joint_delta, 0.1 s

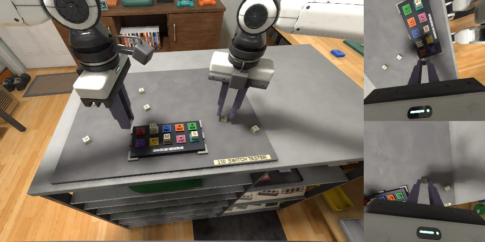R joints 102 33 -99 99 100 -86 81, 461 -129 50, 0 0 -100, -27 -96 0, 26. L joints 111 38 -102 112 105 -85 -23, 405 140 82, 1 0 -100, -100 8 -1, 17. Torso joints 349. Base. Head 0 52. Camera 145 0 411, 62 0 -79, 0 -100 0

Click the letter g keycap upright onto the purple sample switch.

R500499500499500500500500 L511474508544517510658483 B500500500
